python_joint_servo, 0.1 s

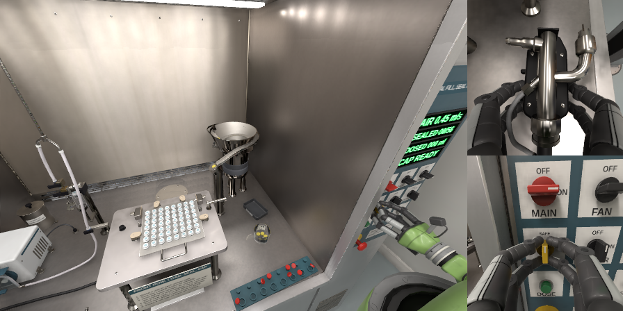R joints 87 1 42 69 122 -104 54, 353 -644 370, 100 -2 0, -2 -100 0, 3, tips 19 -9 146, 18 10 146, -18 10 145, -18 -10 145. L joints 39 36 21 18 61 -116 -3, 505 411 25, -1 -50 -87, -100 1 1, 62, tips 18 40 146, 18 -38 146, -18 -38 146, -18 40 146. Torso joints 752. Base. Head -21 31. Camera 117 -32 842, 80 -31 -52, -36 -93 0
right.servo_j([1.527, 0.019, 0.728, 1.202, 2.122, -1.823, 0.951])
right.gripper.move(0.003)
right.move_thumb(0.019, -0.009, 0.146)
right.move_index(0.018, 0.010, 0.146)
right.move_middle(-0.018, 0.010, 0.145)
right.move_ring(-0.018, -0.010, 0.145)
left.servo_j([0.672, 0.625, 0.362, 0.316, 1.069, -2.018, -0.045])
left.gripper.move(0.062)
left.move_thumb(0.018, 0.040, 0.146)
left.move_index(0.018, -0.038, 0.146)
left.move_middle(-0.018, -0.038, 0.146)
left.move_ring(-0.018, 0.040, 0.146)
torso.move(0.752)
base.move(0.000, 0.000, 0.000)
head.move(-0.367, 0.540)

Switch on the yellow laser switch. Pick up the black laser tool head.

right.servo_j([1.530, 0.019, 0.733, 1.199, 2.123, -1.828, 0.975])
right.gripper.move(0.000)
right.move_thumb(0.019, -0.002, 0.143)
right.move_index(0.018, -0.001, 0.141)
right.move_middle(-0.018, 0.002, 0.142)
right.move_ring(-0.018, -0.002, 0.142)
left.servo_j([0.674, 0.620, 0.372, 0.317, 1.077, -2.027, -0.050])
left.gripper.move(0.046)
left.move_thumb(0.018, 0.007, 0.137)
left.move_index(0.018, 0.009, 0.127)
left.move_middle(-0.018, 0.009, 0.127)
left.move_ring(-0.018, -0.006, 0.129)
head.move(-0.365, 0.541)
